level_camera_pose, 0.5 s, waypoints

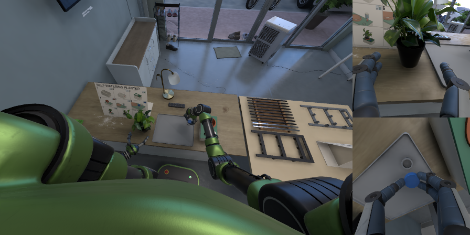R 109 866 426, -4 100 -5, 79 0 -62, 23, tips 0 -20 144, 12 20 147, -12 20 146. L -292 875 300, 19 26 95, 98 0 -19, 125, tips 0 71 146, 12 -70 147, -12 -70 146. Base. Head 11 62. Camera 955, 0 88 47, 100 0 0
R527716356496600495579500438023t500500500i500500500m500500500 L427719325519526595598500481125t500500500i500500500m500500500 B500500500 E500500

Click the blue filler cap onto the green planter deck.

R552706335499600498546499411008t500524489i500479491m500479492 L427719325519526595598500481124t500500501i500499500
